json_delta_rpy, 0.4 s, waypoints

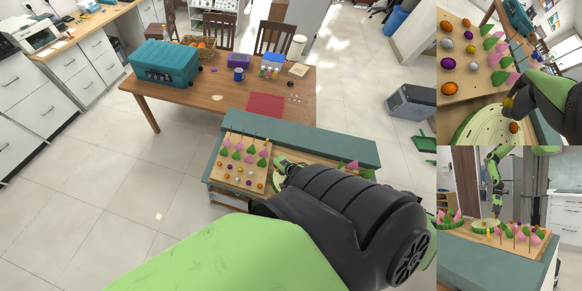R 258 -471 119, -3 -26 -97, 100 -8 -1, 12, tips 15 29 124, 15 67 125, 7 45 63, -10 43 56. Base. Head -28 58. Camera 111 -33 896, 47 -25 -85, -47 -88 0

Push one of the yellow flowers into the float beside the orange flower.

{"arm": {"position": {"x": -21.7, "y": -40.7, "z": -17.9}, "rotation": {"roll": 2.1, "pitch": -0.9, "yaw": -4.6}, "grip": 0.00, "thumb": {"thumb_x": 1.0, "thumb_y": 14.1, "thumb_z": -4.0}, "index": {"index_x": 1.8, "index_y": -14.0, "index_z": -4.0}, "middle": {"middle_x": 0.0, "middle_y": 0.0, "middle_z": -0.1}, "ring": {"ring_x": 0.0, "ring_y": -0.4, "ring_z": 0.1}}}
